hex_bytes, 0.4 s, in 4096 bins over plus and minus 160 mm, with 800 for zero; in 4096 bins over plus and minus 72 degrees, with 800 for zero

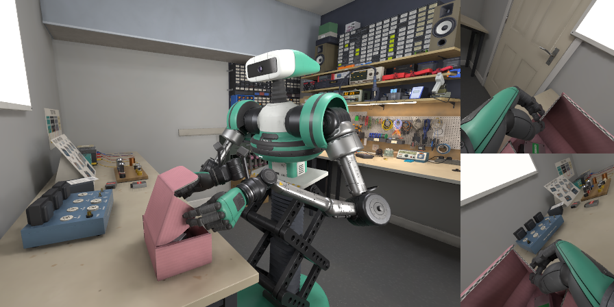R -181 239 649, -59 40 -71, -77 -1 63, 1, tips 16 38 124, 25 55 126, 6 52 125, -10 43 56, -22 42 51. L -95 238 500, -93 38 3, 4 1 100, 5, tips 14 -35 125, 24 -56 127, 7 -54 127, -10 -43 56, -22 -42 51. Base. Camera 371, 0 17 99, 100 1 0

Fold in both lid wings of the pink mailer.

6F280E7F87E87EB80DFFF8008008007F47D97FB80680B8118008008008008008006EE8077F67BD7F6813FFF81180D801800800800800800800800800800800800800800800800
